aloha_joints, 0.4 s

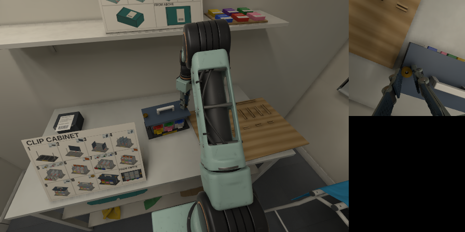R joints 2 46 -7 80 7 54 127, 612 -74 150, 0 0 -100, -67 75 0, 25. Torso joints 425. Base. Head -12 47. Camera -2 118 741, 66 -14 -73, -21 -98 0
[0.043, 0.803, -0.131, 1.395, 0.115, 0.948, 2.211, 0.18, 0.425, 0.000, 0.000, 0.000, -0.211, 0.824]

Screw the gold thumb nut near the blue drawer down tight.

[0.044, 0.801, -0.131, 1.392, 0.114, 0.952, 2.211, 0.26, 0.425, 0.000, 0.000, 0.000, -0.212, 0.824]
